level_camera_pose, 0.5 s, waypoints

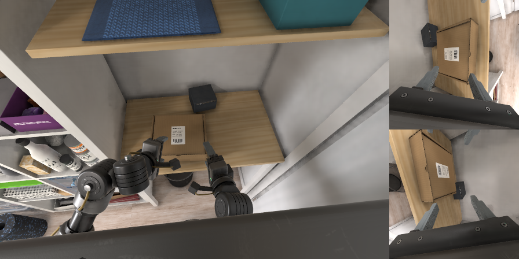R 45 584 262, -25 41 88, -11 -91 39, 77. L -111 579 279, 18 73 66, -19 68 -70, 71. Base. Head -6 57. Camera 767, 0 85 53, 100 0 0
R511646315475541588489409539077 L472645320518573566481568430071 B500500500 E500500

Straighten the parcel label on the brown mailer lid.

R511646316475541588489409539077 L468643311517571568482571431077 E499500
